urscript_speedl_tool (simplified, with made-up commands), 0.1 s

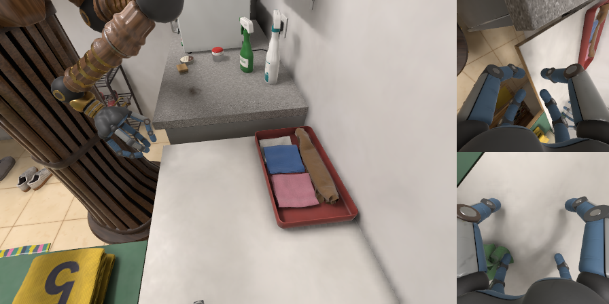R -71 569 -36, -2 99 13, 98 0 18, 170, tips 0 -95 179, 95 0 179, 0 95 179, -95 0 179. L -329 534 535, 65 74 -17, 69 -48 55, 53, tips 0 36 179, 36 0 179, 0 -37 179, -36 0 179. Base. Camera 1419, -4 74 68, 100 5 0

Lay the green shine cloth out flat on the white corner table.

right: speedl(in_tool([0.011, 0.003, 0.001, -0.04, 0.09, 0.00]), a=5)
right: rq_move(33)
right: set_thumb([0.000, 0.000, 0.000])
right: set_index([0.000, 0.000, 0.000])
right: set_middle([0.000, 0.000, 0.000])
right: set_ring([0.000, 0.000, 0.000])
left: speedl(in_tool([0.000, 0.000, 0.000, 0.00, 0.00, 0.00]), a=5)
left: rq_move(186)
left: set_thumb([0.000, 0.000, 0.000])
left: set_index([0.000, 0.000, 0.000])
left: set_middle([0.000, 0.000, 0.000])
left: set_ring([0.000, 0.000, 0.000])
set_base([0.000, 0.000, 0.00])
